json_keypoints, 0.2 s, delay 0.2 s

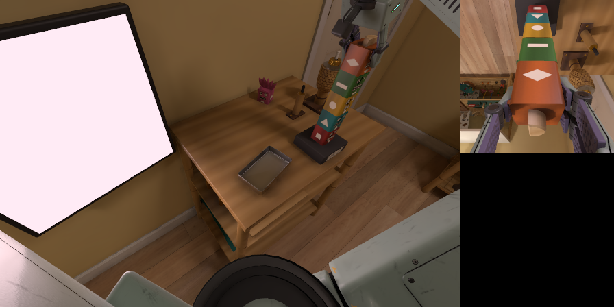R 782 -46 308, 43 -26 -86, 52 86 0, 49. Base. Camera 227 32 505, 60 27 -75, 42 -91 0
{"arm": {"points": [729.9, -14.6, 411.2, 764.1, -75.6, 307.8, 799.8, -16.3, 307.8]}, "base": [0.0, 0.0, 0.000]}

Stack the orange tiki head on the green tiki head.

{"arm": {"points": [729.9, -14.8, 410.3, 760.7, -81.2, 306.7, 803.2, -10.7, 306.8]}}
